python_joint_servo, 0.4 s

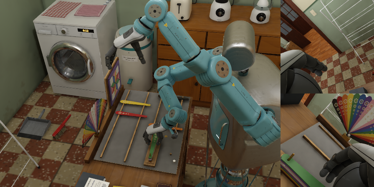R joints 70 21 -94 116 25 -106 111, 427 -66 69, 4 -2 -100, 94 -34 4, 28, tips 15 25 125, 24 68 125, 6 69 126. L joints 142 -14 -48 11 52 -105 22, 534 51 636, 0 0 -100, -100 0 0, 96, tips 15 12 123, 21 -106 124, 4 -106 125. Torso joints 313. Base. Camera 574 944 1225, -7 -77 -63, -99 12 -4
right.servo_j([1.217, 0.364, -1.634, 2.028, 0.438, -1.848, 1.936])
right.gripper.move(0.028)
right.move_thumb(0.015, 0.025, 0.125)
right.move_index(0.024, 0.068, 0.125)
right.move_middle(0.006, 0.069, 0.126)
left.servo_j([2.483, -0.236, -0.841, 0.191, 0.903, -1.827, 0.389])
left.gripper.move(0.096)
left.move_thumb(0.015, 0.012, 0.123)
left.move_index(0.021, -0.106, 0.124)
left.move_middle(0.004, -0.106, 0.125)
torso.move(0.313)
base.move(0.000, 0.000, 0.000)

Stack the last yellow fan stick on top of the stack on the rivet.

right.servo_j([1.338, 0.732, -1.651, 2.246, 0.483, -1.528, 1.638])
right.gripper.move(0.029)
left.servo_j([2.481, -0.234, -0.841, 0.198, 0.903, -1.830, 0.391])
